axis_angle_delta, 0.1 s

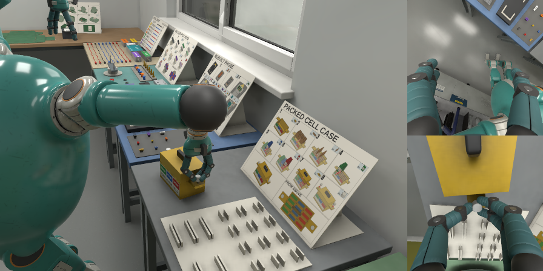R 322 -373 88, 3 -1 -100, 93 -37 3, 5, tips 0 -11 144, 12 11 145, -12 11 145. L 370 356 405, 0 -1 -100, 0 -100 1, 126, tips 0 75 145, 12 -74 147, -12 -74 147. Base. Camera -379 -905 696, 71 53 -46, 61 -79 5

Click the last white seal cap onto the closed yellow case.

right position: 0.0 0.0 -0.3; rotation: 0.86 -0.52 0.02 0.1; gripper: 0.0; thumb: 0.0 2.0 -1.0; index: 0.0 -1.7 -0.8; middle: 0.0 -1.7 -0.8
left position: 0.0 0.0 0.0
base: 0.0 0.0 0.0
